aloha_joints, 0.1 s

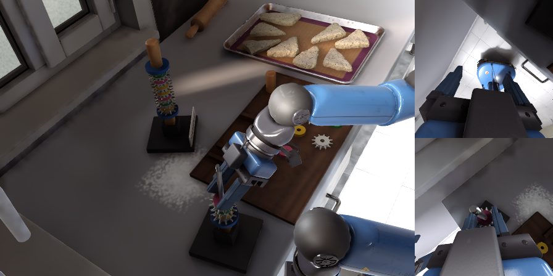R joints -28 28 84 3 -70 -4, 657 103 168, 56 36 -74, 53 -85 0, 35. L joints 6 11 104 0 -115 -6, 488 257 82, 0 0 -100, 0 -100 0, 94. Torso joints 789. Base. Camera 550 561 818, 17 -67 -72, -98 -14 -10
[0.100, 0.194, 1.813, 0.000, -2.007, -0.100, 1.00, -0.486, 0.486, 1.469, 0.057, -1.225, -0.076, 0.37, 0.789, 0.000, 0.000, 0.000]

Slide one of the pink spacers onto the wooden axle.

[0.100, 0.195, 1.813, 0.000, -2.007, -0.100, 1.00, -0.486, 0.487, 1.469, 0.057, -1.226, -0.076, 0.51, 0.789, 0.000, 0.000, 0.000]
